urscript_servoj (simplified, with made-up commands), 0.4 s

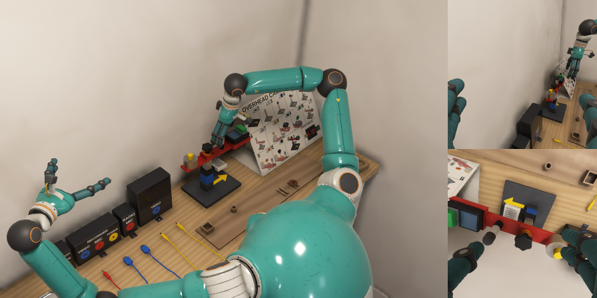R joints 137 69 -104 103 -69 82 127, 479 -202 319, 26 -7 -96, -30 94 -15, 89, tips 0 -54 146, 12 52 147, -12 53 147. L joints 56 49 39 93 103 -97 62, 467 343 468, 50 -87 -7, -87 -49 -11, 126, tips 0 75 145, 12 -74 147, -12 -74 147. Torso joints 475. Base. Camera -445 738 1297, 55 -56 -62, -70 -71 2
right: servoj([2.3986, 1.2062, -1.8155, 1.7909, -1.2023, 1.4298, 2.2088])
right: rq_move(75)
right: set_thumb([0.000, -0.054, 0.146])
right: set_index([0.012, 0.052, 0.147])
right: set_middle([-0.012, 0.053, 0.147])
left: servoj([0.9789, 0.8571, 0.6867, 1.6219, 1.7929, -1.6984, 1.0820])
left: rq_move(0)
left: set_thumb([0.000, 0.075, 0.145])
left: set_index([0.012, -0.074, 0.147])
left: set_middle([-0.012, -0.074, 0.147])
set_torso([0.475])
set_base([0.000, 0.000, 0.0000])

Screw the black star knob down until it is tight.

right: servoj([2.4495, 1.3513, -1.7670, 2.0028, -1.2588, 1.3923, 1.8888])
right: rq_move(74)
right: set_index([0.012, 0.053, 0.147])
left: servoj([0.9765, 0.8552, 0.6849, 1.6215, 1.7908, -1.6982, 1.0806])
set_base([0.000, 0.000, 0.0001])
